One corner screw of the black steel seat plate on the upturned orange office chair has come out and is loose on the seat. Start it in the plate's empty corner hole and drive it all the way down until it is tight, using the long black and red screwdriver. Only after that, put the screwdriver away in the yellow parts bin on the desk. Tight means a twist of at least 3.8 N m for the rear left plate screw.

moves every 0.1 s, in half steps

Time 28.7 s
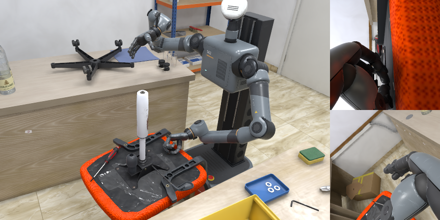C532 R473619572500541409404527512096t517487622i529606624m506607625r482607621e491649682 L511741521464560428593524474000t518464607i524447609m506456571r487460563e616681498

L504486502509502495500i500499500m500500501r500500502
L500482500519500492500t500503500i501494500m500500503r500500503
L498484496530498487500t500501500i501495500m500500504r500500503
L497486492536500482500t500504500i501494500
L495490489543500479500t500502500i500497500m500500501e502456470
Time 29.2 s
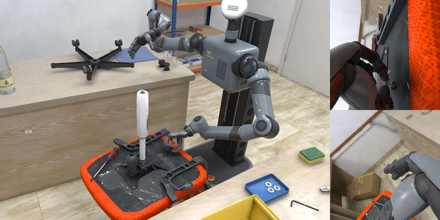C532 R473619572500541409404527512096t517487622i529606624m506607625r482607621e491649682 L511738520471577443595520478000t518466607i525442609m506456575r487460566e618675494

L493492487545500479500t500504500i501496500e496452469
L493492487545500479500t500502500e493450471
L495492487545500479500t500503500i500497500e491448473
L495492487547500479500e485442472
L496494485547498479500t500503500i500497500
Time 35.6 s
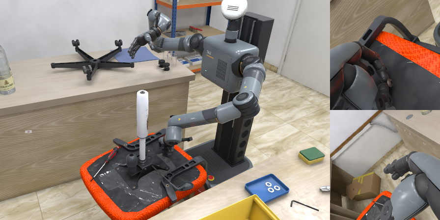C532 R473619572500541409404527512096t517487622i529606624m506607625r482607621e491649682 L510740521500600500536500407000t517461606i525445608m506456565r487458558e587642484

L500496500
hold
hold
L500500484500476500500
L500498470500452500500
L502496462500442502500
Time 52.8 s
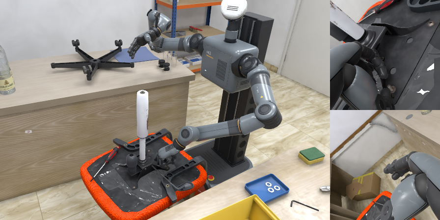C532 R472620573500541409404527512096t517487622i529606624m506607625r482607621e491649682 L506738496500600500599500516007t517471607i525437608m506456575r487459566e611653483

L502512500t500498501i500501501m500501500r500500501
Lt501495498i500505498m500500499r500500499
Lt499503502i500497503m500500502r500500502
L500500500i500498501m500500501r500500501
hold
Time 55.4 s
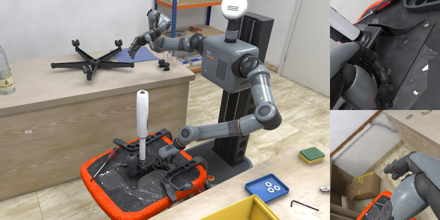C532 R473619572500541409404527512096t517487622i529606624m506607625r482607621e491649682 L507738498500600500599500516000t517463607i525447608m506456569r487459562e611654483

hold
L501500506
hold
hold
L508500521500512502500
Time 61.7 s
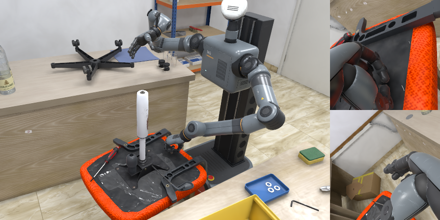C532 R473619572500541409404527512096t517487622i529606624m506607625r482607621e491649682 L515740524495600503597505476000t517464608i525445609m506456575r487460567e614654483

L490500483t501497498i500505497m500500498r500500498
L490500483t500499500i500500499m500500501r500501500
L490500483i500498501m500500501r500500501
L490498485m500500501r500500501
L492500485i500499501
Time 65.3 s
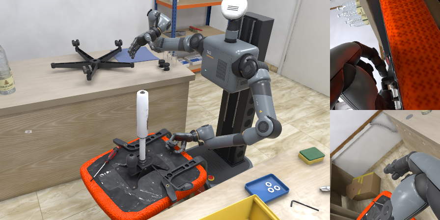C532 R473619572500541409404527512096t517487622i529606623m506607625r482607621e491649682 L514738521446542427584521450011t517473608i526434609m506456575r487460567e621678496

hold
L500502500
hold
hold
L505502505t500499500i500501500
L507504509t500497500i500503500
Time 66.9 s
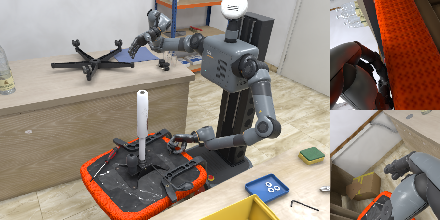C532 R473619572500541409404527512096t517487622i529606623m506607625r482607621e491649682 L515740522446543428584520449000t517465608i525444609m506456575r487460567e621679497

Lt500498500i500501500m500499500r500500501
Lt500497499i500503499m500500499r500500499
Lt499499501i500498501m500500501r500500501
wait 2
L498500498
L496500496
L496498496
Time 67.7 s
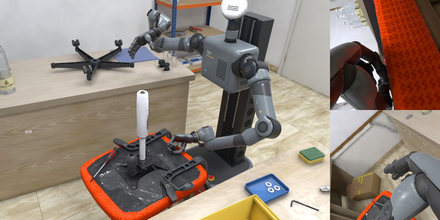C532 R473619572500541409404527512096t517487622i529606624m506607625r482607621e491649682 L514740522446543428584520449000t517463608i525445609m506456575r487460567e621678497

L496498496
L496500496
L498500496
hold
L500500500
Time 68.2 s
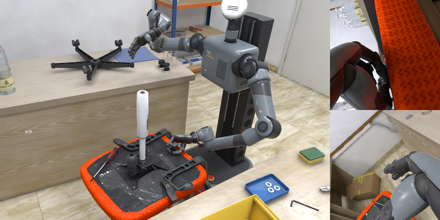C532 R473619572500541409404527512096t517487622i529606624m506607625r482607621e491649682 L514740521446543428584520449000t517463608i525445609m506456575r487460567e621678496

hold
hold
hold
hold
hold
L502500502t500503500i500497500
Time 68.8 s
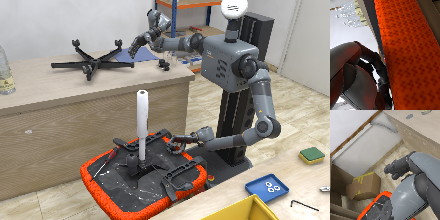C532 R473619572500541409404527512096t517487622i529606624m506607625r482607621e491649682 L514740521446543428584520449000t517463608i525445609m506456575r487460567e621678496

Lt501508500i501492500
Lt501509500i501491500
Lt500507500
hold
hold
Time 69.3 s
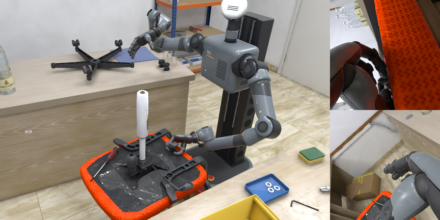C532 R473619572500541409404527512096t517487622i529606624m506607625r482607621e491649682 L514740521446543428584520449009t517472608i526435609m506456575r487460567e621678497

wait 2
Lt500495500i499505500
hold
Li499505500
Li499505500
Li500505500
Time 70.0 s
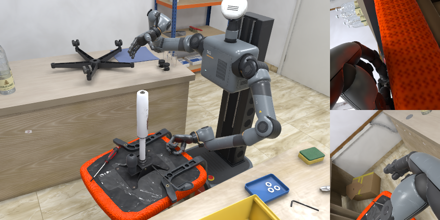C532 R473619572500541409404527512096t517487622i529606624m506607625r482607621e491649682 L514740521446543428584520449001t517467608i525441609m506456575r487460567e621678497

Lt500498500
Lt500497500
Lt500496500
Lt501497498i500503498m500500499r500500499
Lt500499500i500500499
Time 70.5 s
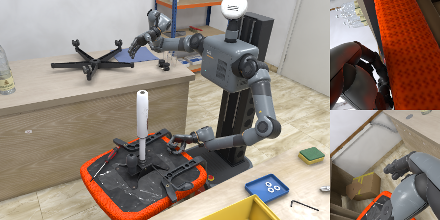C532 R473619572500541409404527512096t517487622i529606623m506607625r482607621e491649682 L514740521446543428584520449000t518463607i525446608m506456575r487460567e621678497

Lt500499500i500499500
L498500498
L496500496
Lm500500501
L498500498
L498500498
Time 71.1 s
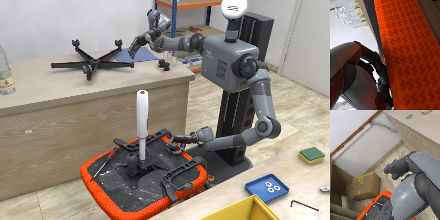C532 R473619572500541409404527512096t517487622i529606624m506607625r482607621e491649682 L513740520446543428584520449000t518463608i525445609m506456575r487460566e621678496

hold
hold
hold
hold
L502500500
L502500502t499503500i500497500
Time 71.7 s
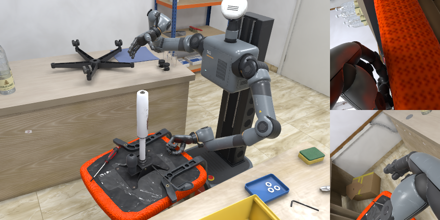C532 R473619572500541409404527512096t517487622i529606624m506607625r482607621e491649682 L513740520446543428584520449000t518463608i525444609m506456575r487460566e621678496

Lt500509500i501491500
Lt500509500
hold
hold
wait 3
L498498498
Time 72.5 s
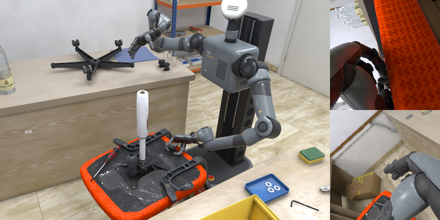C532 R473619572500541409404527512096t517487622i529606624m506607625r482607621e491649682 L513740520446543428584520449009t517472608i526436609m506456575r487460566e621678496

L496498498
L494500497
L495502495
L497502494
L498502496e493496495
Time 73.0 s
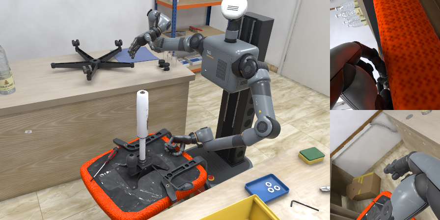C532 R473619572500541409404527512096t517487622i529606624m506607625r482607621e491649682 L512741519446543428584520449009t517472608i526436609m506456575r487460566e620678496

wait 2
L500500500
hold
Lt500497500i500502500
Lt500499500i500501500m500500499
Lm500500498r500500499
Lm500500499r500500501
Lr500500499
hold
Li500501500m500500499
Lm500500501r500500501
Lm500500501r500500501
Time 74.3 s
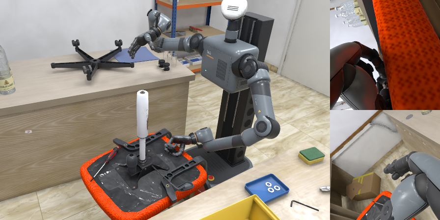C532 R473619572500541409404527512096t517487622i529606624m506607625r482607621e491649682 L512741519446543428584520449007t517471608i525438609m506456575r487460566e619678496

Lt500499500m500500499r500499500
Lt500498500i500502500m500500501r500500501
Lt500496500i500505500
Lt500496500m500500501
Lt500496500i500505500
Li500505500
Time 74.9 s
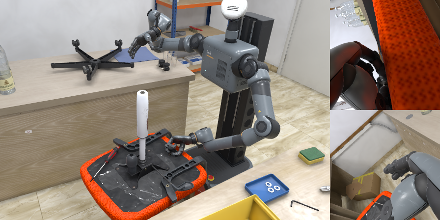C532 R473619572500541409404527512096t517487622i529606624m506607625r482607621e491649682 L512741519446543428584520449000t517466608i525443609m506456575r487460567e619678496

Lt500497500i500505500
Lt500501499i500500499r500500499
Li500499499m500500499
hold
Lt500499500i500501500m500500498r500500499
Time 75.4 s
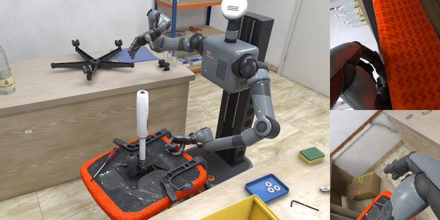C532 R473619572500541409404527512096t517487622i529606624m506607625r482607621e491649682 L512741519446543428584520449001t517467607i525444608m506456574r487460566e619678496

hold
Lt500499500r500500499
hold
hold
L500498500
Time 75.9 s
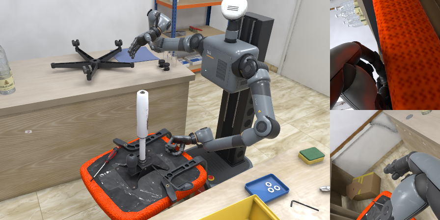C532 R473619572500541409404527512096t517487622i529606624m506607625r482607621e491649682 L512741519446543428584520449000t517467608i525444609m506456573r487460565e619678496

L500494500
L500490500
L500488500
L500486500
L500486500
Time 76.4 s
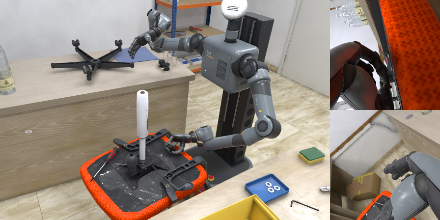C532 R473619572500541409404527512096t517487622i529606624m506607625r482607621e491649682 L512738519446543428584520449000t517467608i525444609m506456573r487460565e620677495

L500488500
L500492500
hold
hold
hold
L500496496513494493500
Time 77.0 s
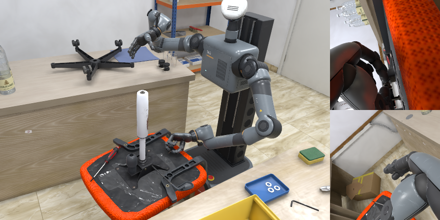C532 R473619572500541409404527512096t517487622i529606624m506607625r482607621e491649682 L512736519446543428584520449000t517467608i525444609m506456573r487460565e621676495

L499492494526488487500
L497492492530486483500
L497492492530486481500
L495492491530486481500
L497494492530486481500e489480487
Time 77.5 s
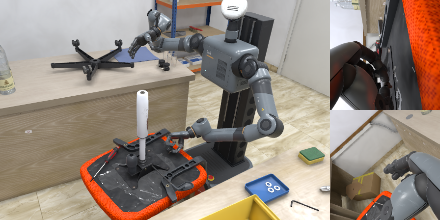C532 R473619572500541409404527512096t517487622i529606624m506607625r482607621e491649682 L512735517462568437592519465000t517467608i525444609m506456573r487460565e621673493

L497492490530486481500
L497492490530484483500
L497494490530484483500
L497494490530486481500
L495494487530486481500
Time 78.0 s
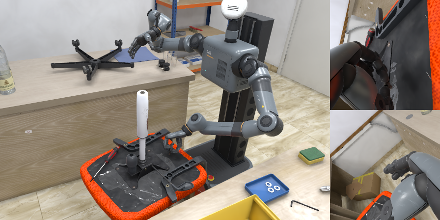C532 R473619572500541409404527512096t517487622i529606624m506607625r482607621e491649682 L512735515482588456598511482000t517467608i525444609m506456573r487460565e619668489

L495494489530486481500
L497494490532486482500
L497494488532486484500
L497496488530486481500e482468486
L497496488530486481500e477470487
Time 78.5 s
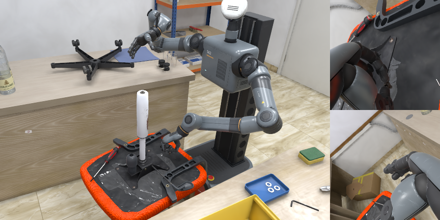C532 R473619572500541409404527512096t517487622i529606624m506607625r482607621e491649682 L512734513502598483600497495000t517467608i525444609m506456573r487460565e614660486

L495496487530484481500e481470488
L497496488530484483500
L498496484528482485500
L496498479521478488500
L497500471513472493500
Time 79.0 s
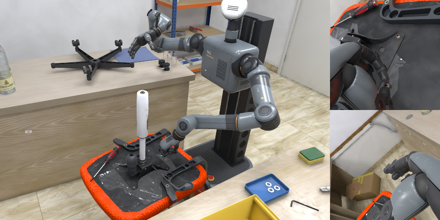C532 R473619572500541409404527512096t517487622i529606624m506607625r482607621e491649682 L511733510516598510598483509000t517467608i525444609m506456573r487460565e610655483

L498502466506468497500
L498504462502464498500
L496502461500464500500
L496504461500464500500
L496504463500468502500
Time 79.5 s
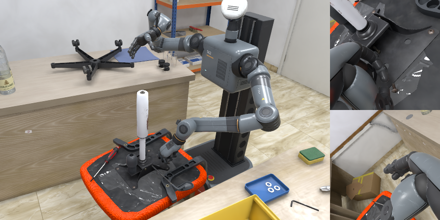C532 R473619572500541409404527512096t517487622i529606624m506607625r482607621e491649682 L510734501513597519590480539000t517466607i525445608m506456573r487460565e612657484

L498508468500476500500
L497510475500484500500t500495500i499504500m500500502r500500502
L494512481
L496514483t500495500i500504500
L497508490t500496500
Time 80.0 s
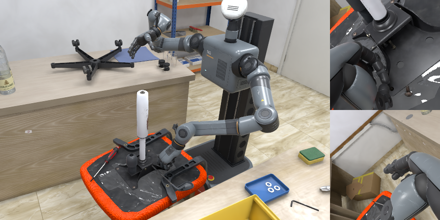C532 R472619572500541409404527512096t517487622i529606624m506607625r482607621e491649682 L509737494511597521584480551000t517462607i524448609m506456575r487460567e611659485

Lt500496500
Lt500500499r500500499
Li500502499m500500499
Lt501500499
L502496504500514500500t501500500i500501500r500500499
L503488512500536500500t500501500i500497500
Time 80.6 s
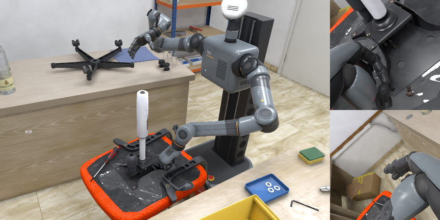C532 R473619572500541409404527512096t517487622i529606624m506607625r482607621e491649682 L509737494511597520585480549000t517461607i524449609m506456574r487460566e611658485

L500484516500552502500t500504500i501493500m500500501r500500501
L500488516499558506500t500505500i501491500
L500496514499558508500t500503500i500495500
L499502512499556508500t500503500i500496500
L497504510497556510500t500503500
